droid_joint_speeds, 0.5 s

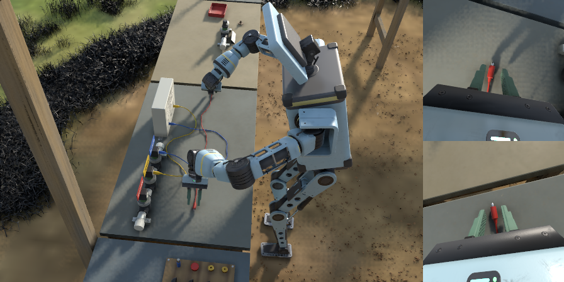R joints 98 45 -111 88 -121 90 142, 498 -417 26, 0 -59 -81, -100 0 -1, 34. L joints 100 40 -113 89 -118 92 146, 499 380 30, 0 60 -80, 100 0 0, 34. Torso joints 473. Base. Camera 331 1419 1540, 6 -69 -73, -99 -10 1

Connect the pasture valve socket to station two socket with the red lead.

[-0.03, -0.01, 0.00, -0.01, -0.01, -0.02, 0.02, 0.69, 0.00, -0.01, -0.07, 0.01, -0.01, -0.06, 0.03, 0.69, 0.000, 0.000, 0.000, 0.000]
